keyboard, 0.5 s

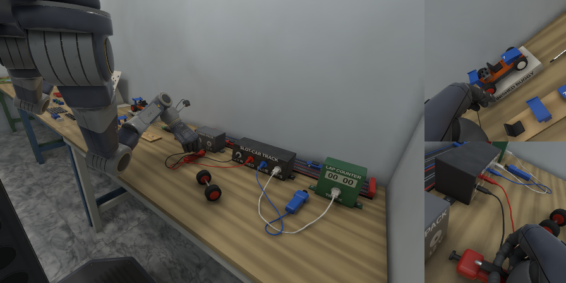R -64 381 743, 16 97 20, 75 1 -66, 0, tips 18 35 106, 19 56 108, 7 45 63, -10 43 56, -22 42 51. L -601 218 1103, 0 100 0, -62 0 -78, 96, tips 15 12 123, 21 -106 124, 4 -106 125, -13 -107 122, -28 -104 102. Base. Camera 414, 2 41 91, 100 -4 0

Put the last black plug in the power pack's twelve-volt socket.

R> d7 f5 s2 e2 x1
